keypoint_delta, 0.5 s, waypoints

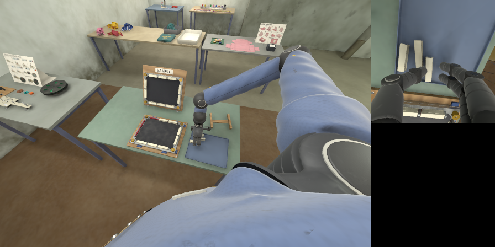R 79 819 463, -1 100 -6, -10 -7 -99, 28, tips 0 -26 177, 15 24 178, -15 25 178. Base. Camera 872, 0 80 60, 100 0 0

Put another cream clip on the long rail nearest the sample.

R486498507500499507500502507t500500500i500500500m500500500 B500500500
